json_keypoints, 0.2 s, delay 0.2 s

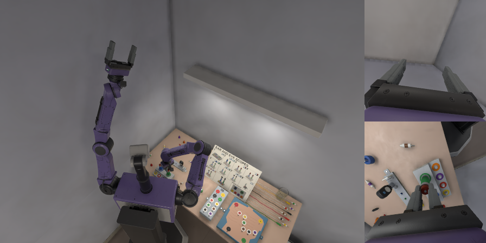R 385 -31 115, 0 0 -100, -72 69 0, 20. L 341 89 1160, 36 -32 87, 69 -54 -48, 94. Base. Camera -432 -293 1577, 67 12 -73, 16 -99 -1
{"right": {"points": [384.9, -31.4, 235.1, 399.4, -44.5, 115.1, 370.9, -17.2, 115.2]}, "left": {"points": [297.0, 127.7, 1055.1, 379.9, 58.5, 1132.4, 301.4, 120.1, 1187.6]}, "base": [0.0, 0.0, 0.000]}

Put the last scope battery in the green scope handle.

{"right": {"points": [384.8, -31.4, 234.8, 405.3, -50.0, 114.8, 365.2, -11.7, 114.8]}, "left": {"points": [296.7, 127.7, 1055.1, 379.7, 58.4, 1132.4, 301.2, 120.0, 1187.7]}}
